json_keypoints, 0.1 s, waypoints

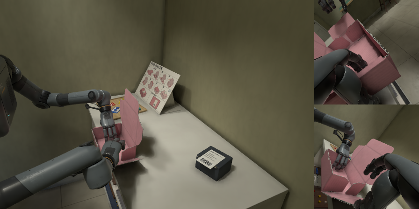R 465 -259 132, 28 51 -81, 42 70 58, 62, tips 17 9 123, 27 87 125, 6 89 124, -16 86 121. L 505 62 19, 1 -1 -100, -1 100 -1, 61, tips 16 -9 124, 27 -84 125, 6 -88 125, -16 -85 121. Base. Camera 327 -946 681, 39 82 -42, 91 -41 3
{"right": {"points": [431.6, -320.3, 229.1, 448.3, -287.4, 107.7, 482.6, -230.5, 155.5], "thumb": [17.3, 9.3, 123.4], "index": [27.2, 86.6, 124.6], "middle": [5.6, 88.7, 124.3], "ring": [-16.1, 86.4, 121.3]}, "left": {"points": [503.6, 62.9, 138.7, 505.0, 102.6, 18.5, 505.6, 21.8, 19.0], "thumb": [16.3, -8.8, 123.6], "index": [27.0, -84.3, 124.8], "middle": [5.6, -87.6, 124.7], "ring": [-16.0, -84.7, 120.9]}, "base": [0.0, 0.0, 0.000]}

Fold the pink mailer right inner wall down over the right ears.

{"right": {"points": [453.3, -366.7, 218.4, 473.4, -320.9, 106.4, 490.6, -283.5, 136.4], "thumb": [17.3, 21.8, 121.8], "index": [26.7, 78.8, 124.1], "middle": [5.6, 82.3, 123.8], "ring": [-16.5, 85.5, 121.3]}, "left": {"points": [504.5, 62.6, 125.9, 503.9, 106.0, 7.0, 504.7, 25.7, 4.8], "thumb": [16.5, -8.9, 123.6], "index": [27.0, -88.2, 124.8], "middle": [5.6, -83.1, 125.7], "ring": [-16.0, -84.5, 120.9]}}
